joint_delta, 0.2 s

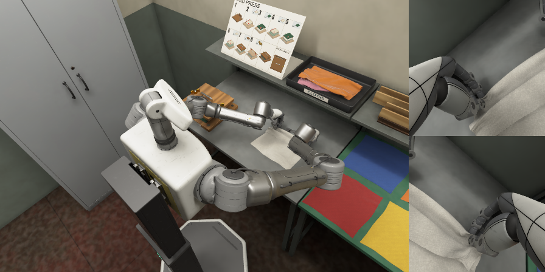R joints 62 36 -92 77 33 -44 80, 746 -142 798, -4 0 -100, 100 9 -4, 0, tips 18 46 133, 25 60 134, 6 58 134, -11 47 60. L joints 52 22 -70 71 24 -56 67, 746 56 796, -2 0 -100, -100 8 2, 0, tips 18 -47 133, 25 -61 134, 7 -58 134, -11 -46 60. Torso joints 792. Base. Camera -179 -552 2050, 37 53 -76, 71 -69 -14

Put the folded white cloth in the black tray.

R507511504521505488499500t501514495i499493497m500494497r500499501 L503509506522504483499500t501486494i499508497m499508496r500500500 B500500500
